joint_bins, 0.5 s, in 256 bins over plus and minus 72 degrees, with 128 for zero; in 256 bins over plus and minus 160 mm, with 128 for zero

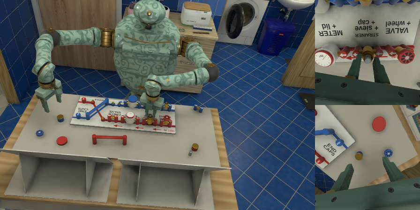R joints 124 55 -109 77 -115 114 -83, 559 -408 173, -1 1 -100, 91 -42 -1, 69. L joints 110 21 -98 98 128 -101 92, 488 57 98, 0 1 -100, 26 97 1, 27. Torso joints 255. Base. Camera 1419 24 1045, -73 5 -68, -3 99 11

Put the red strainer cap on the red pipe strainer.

128 128 128 128 128 128 128 160 133 136 128 126 135 124 126 124 128 128 128 128
